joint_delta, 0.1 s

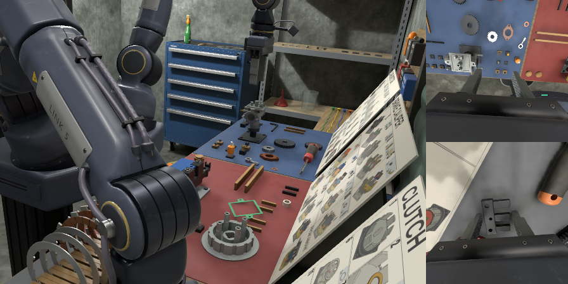R joints 25 47 -4 68 -17 57 29, 531 -468 13, 0 0 -100, -75 -66 0, 59. L joints 14 4 5 103 -21 71 -2, 380 331 224, 0 0 -100, 0 -100 0, 60. Torso joints 531. Base. Camera 687 -714 411, -36 87 -34, 91 40 8

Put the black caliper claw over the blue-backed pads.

R500497500506500493501482 B500500500
